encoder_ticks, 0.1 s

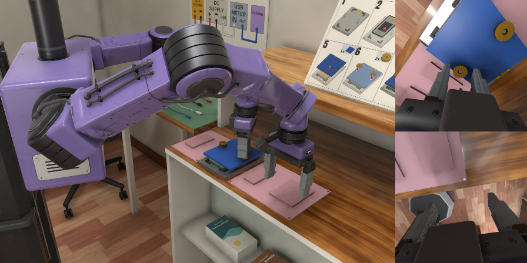R joints 129 27 32 91 -30 -68 28, 548 -214 115, 0 0 -100, 42 -91 0, 94. L joints 93 19 75 80 -57 -92 -125, 540 41 63, 0 0 -100, 54 84 0, 40. Torso joints 699. Base. Camera 154 -894 654, 22 86 -46, 97 -26 -2
3519,2350,2408,3088,1702,1270,2368,94,3111,2259,2903,2961,1400,1000,628,40,699,0,0,2048

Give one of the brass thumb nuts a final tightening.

3518,2350,2408,3089,1701,1271,2368,94,3170,2285,2839,3008,1433,1049,990,40,700,0,0,2048
